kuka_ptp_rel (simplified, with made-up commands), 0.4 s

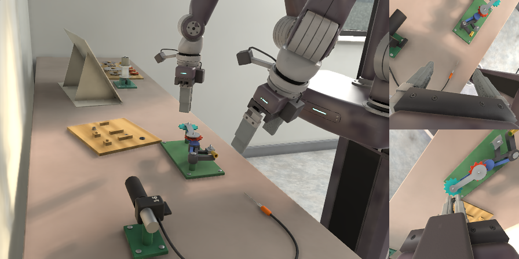R joints 8 7 41 107 0 24 -155, 366 -232 117, 0 0 -100, 54 84 0, 9. L joints 8 -1 39 115 48 36 67, 350 132 171, 8 -42 -90, -90 -43 13, 94. Torso joints 753. Base. Camera 718 709 419, -36 -87 -34, -93 35 7

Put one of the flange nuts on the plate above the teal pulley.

R: PTP_REL {A1 -0.92, A2 0.33, A3 1.78, A4 1.01, A5 -0.28, A6 -3.28, A7 -4.69}
R: GRIP(0.0)
